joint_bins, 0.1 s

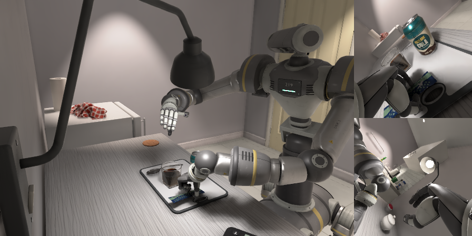R joints 36 67 -21 113 -57 26 113, 615 -218 255, 54 47 -70, 33 65 69, 25, tips 13 21 105, 18 58 105, 3 58 105, -10 59 102, -23 61 92. L joints 69 4 -63 67 72 -67 -51, 590 -135 25, 0 0 -100, 15 99 0, 12, tips 14 -21 91, 14 -55 92, 5 -37 57, -8 -34 51, -18 -33 47. Torso joints 193. Camera 1121 415 534, -62 -73 -28, -76 65 0

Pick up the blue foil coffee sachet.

129 128 127 128 128 128 128 80 128 128 128 128 128 128 128 128 128 128 128 128 128 128 128 129 128 133 128 132 127 131 0 128 128 128 128 128 128 128 128 128 128 128 128 128 128 128 128
